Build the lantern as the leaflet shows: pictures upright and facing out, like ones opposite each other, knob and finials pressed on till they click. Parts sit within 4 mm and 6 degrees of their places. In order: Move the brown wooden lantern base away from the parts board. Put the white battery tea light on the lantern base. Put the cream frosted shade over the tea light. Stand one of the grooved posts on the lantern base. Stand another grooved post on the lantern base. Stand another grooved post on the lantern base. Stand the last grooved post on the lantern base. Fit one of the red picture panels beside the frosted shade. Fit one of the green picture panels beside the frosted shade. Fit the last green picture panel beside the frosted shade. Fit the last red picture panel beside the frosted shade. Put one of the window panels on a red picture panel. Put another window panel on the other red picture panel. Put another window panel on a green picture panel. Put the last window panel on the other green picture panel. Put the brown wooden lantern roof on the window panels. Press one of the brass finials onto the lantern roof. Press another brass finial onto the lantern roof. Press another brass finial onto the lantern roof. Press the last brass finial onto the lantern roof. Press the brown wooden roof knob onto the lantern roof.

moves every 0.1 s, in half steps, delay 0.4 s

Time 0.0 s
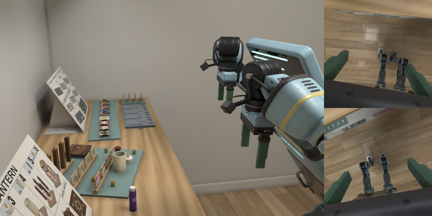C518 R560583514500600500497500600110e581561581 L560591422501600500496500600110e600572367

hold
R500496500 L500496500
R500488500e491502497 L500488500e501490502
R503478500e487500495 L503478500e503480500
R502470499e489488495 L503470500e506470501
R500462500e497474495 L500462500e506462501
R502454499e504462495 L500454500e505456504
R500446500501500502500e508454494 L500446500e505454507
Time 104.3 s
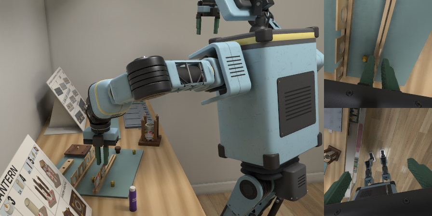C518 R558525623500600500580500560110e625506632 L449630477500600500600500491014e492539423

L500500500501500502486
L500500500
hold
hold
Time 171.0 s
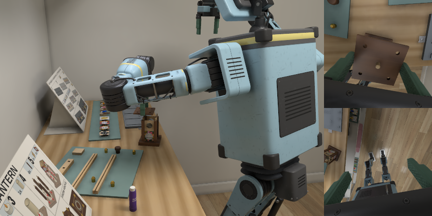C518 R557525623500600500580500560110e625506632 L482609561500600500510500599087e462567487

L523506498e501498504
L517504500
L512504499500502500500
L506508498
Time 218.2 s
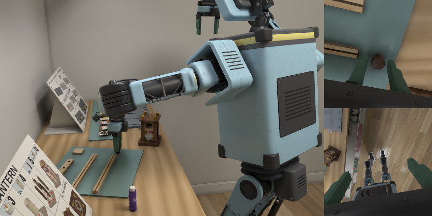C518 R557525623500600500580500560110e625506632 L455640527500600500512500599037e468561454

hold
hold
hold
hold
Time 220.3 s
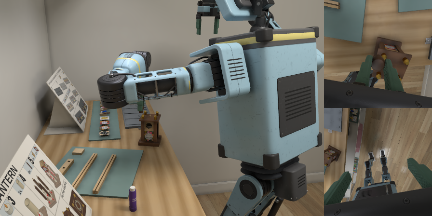C518 R558525623500600500580500560110e625506632 L480602551499600500514500599023e462560477

hold
hold
hold
L500508500
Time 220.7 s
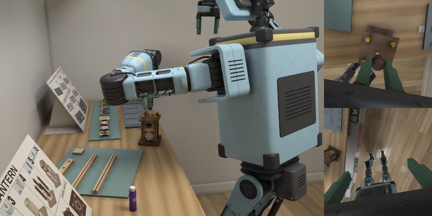C518 R558525623500600500580500560110e625506632 L489603559499600500515500599023e461563489

L500516497
L500518497499500498500
L500514500
L500512503
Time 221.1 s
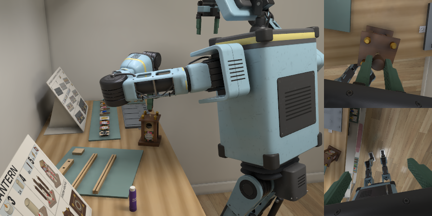C518 R558525623500600500580500560110e625506632 L488604559499600501515500599023e461563488

L501510502
L500512500
L500512500
hold
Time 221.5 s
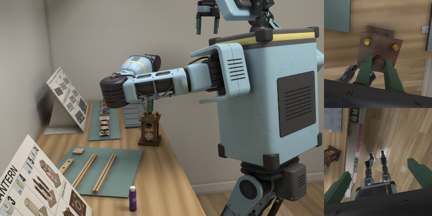C518 R557525623500600500580500560110e625506632 L488608559500600500515500599023e462565488

L500502500
hold
hold
L500504500
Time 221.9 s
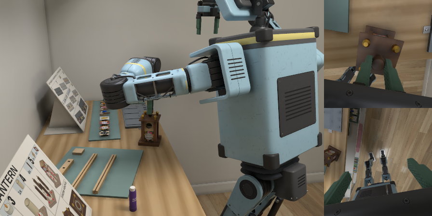C518 R558525623500600500580500560110e625506632 L489610559500600500515500599023e462566488

L500510500
L500512500
L500514500
L500518500
L499520498
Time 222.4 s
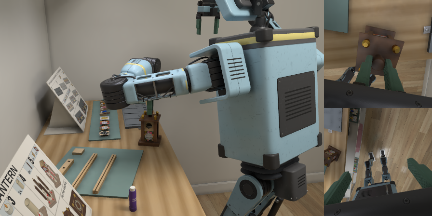C518 R558525623500600500580500560110e625506632 L489611559500600500515500599023e462566487

L499520498
L499518498
L500514500
L500508500
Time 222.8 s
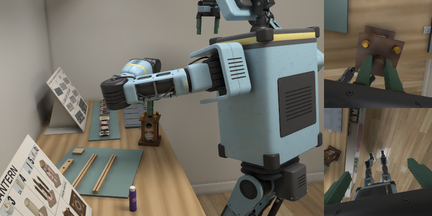C518 R558525623500600500580500560110e625506632 L489612559499600500515500599023e462566487

L499502498
L499500498
L500496500
L500494500
L500494500
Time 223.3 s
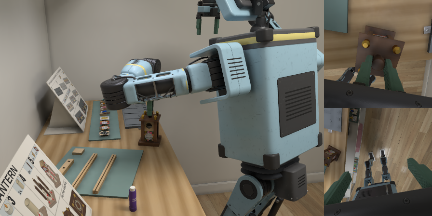C518 R558525623500600500580500560110e625506632 L489612559500600500515500599023e462566487

hold
hold
hold
L500502500
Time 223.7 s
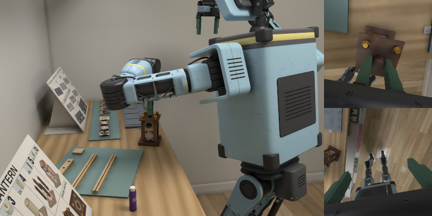C518 R558525623500600500580500560110e625506632 L488611559500600500515500599023e462566487

L500506500
L500506500
L500506500
hold
hold
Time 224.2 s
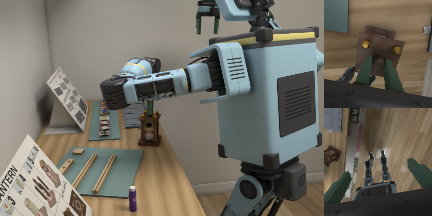C518 R558525623500600500580500560110e625506632 L488611559500600500515500599023e462566487

L500504500500500500512
hold
hold
hold
hold
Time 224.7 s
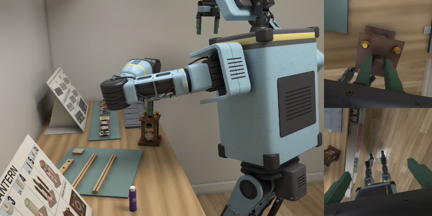C518 R558525623500600500580500560110e625506632 L488612559500600500515500599023e462566487

hold
L507478500502500499535
L513454498
L524430496503500498500
L534418496503500498500
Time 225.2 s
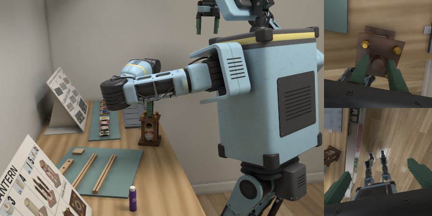C518 R558525623500600500580500560110e625506632 L489612559500600500515500599035e462567487

L537414496504500495500e494452516
L535418495504500495500e494442512
L528436495502500496500e496458512
L522458497502500496500
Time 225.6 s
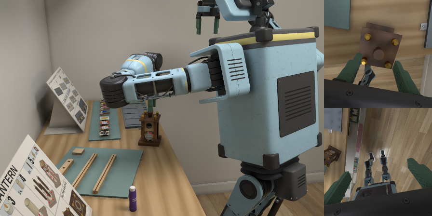C518 R557525623500600500580500560110e625506632 L491603559501600502515498599068e461564488

L512478499
hold
hold
hold
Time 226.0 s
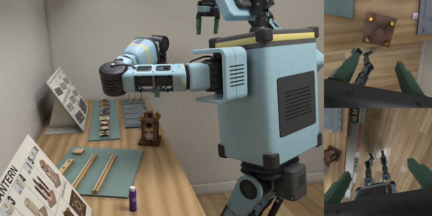C518 R558525623500600500580500560110e625506632 L499586558503600505515495599070e460554491

hold
hold
hold
hold
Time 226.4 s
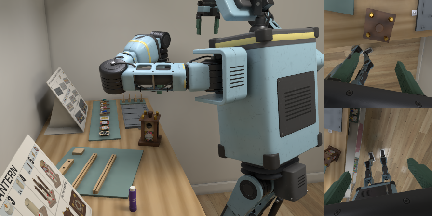C518 R558525623500600500580500560110e625506632 L500583558504600506515494599070e460553492

hold
hold
hold
hold
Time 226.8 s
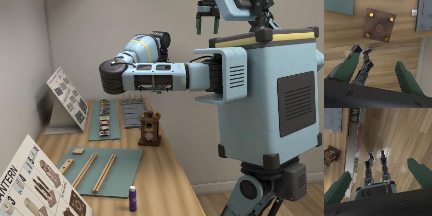C518 R558525623500600500580500560110e625506632 L500583558504600506515494599070e460553492

hold
hold
hold
hold
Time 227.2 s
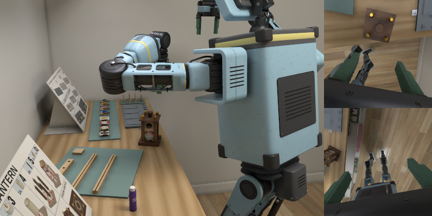C518 R558525623500600500580500560110e625506632 L500583558504600506515494599070e460553492

done
